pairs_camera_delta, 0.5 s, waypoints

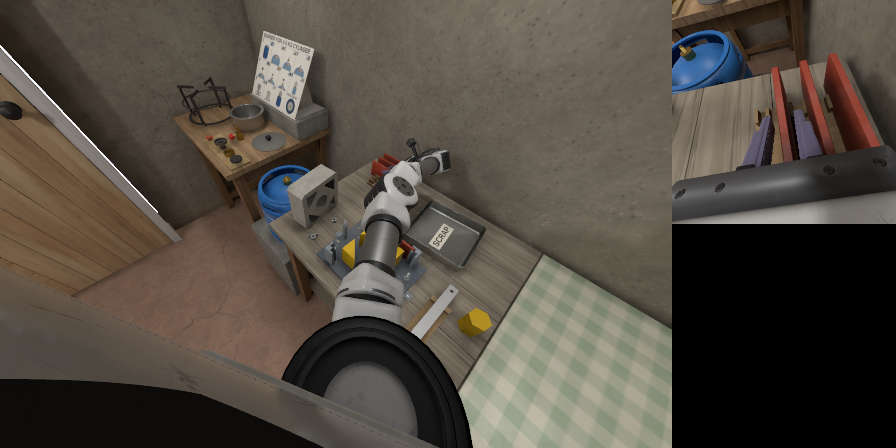R 214 -216 914, -54 -7 84, 72 -55 42, 25. Base. Camera 1436, 0 -62 -79

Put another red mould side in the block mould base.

position x=+0 y=+0 z=+0 grip=-22 | base forward=+0 left=+0 turn_left=+0.0
